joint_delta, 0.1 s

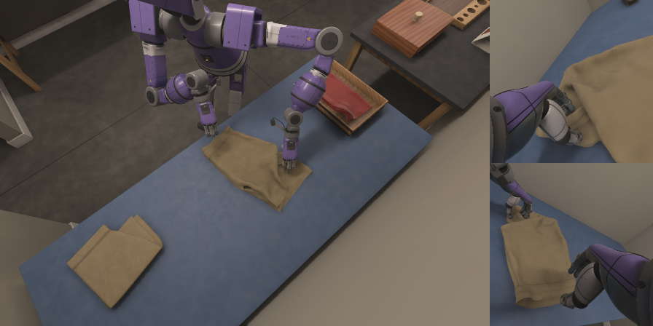R joints 61 3 -66 128 8 -108 46, 344 119 123, 3 2 -100, 86 50 4, 44, tips 15 17 124, 21 76 125, 4 76 125, -13 77 122. L joints 64 99 -81 116 21 -28 80, 374 464 27, 2 4 -100, -97 -23 -3, 43, tips 15 -18 124, 21 -76 125, 4 -76 125, -13 -77 122. Torso joints 429. Base. Camera 842 431 1059, -36 -13 -92, -27 96 -3

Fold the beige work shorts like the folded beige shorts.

R500500500500500500500501t500499500r500500500 L500495495496488500509499t500500500i500501500m500500500r500501500 B500500500
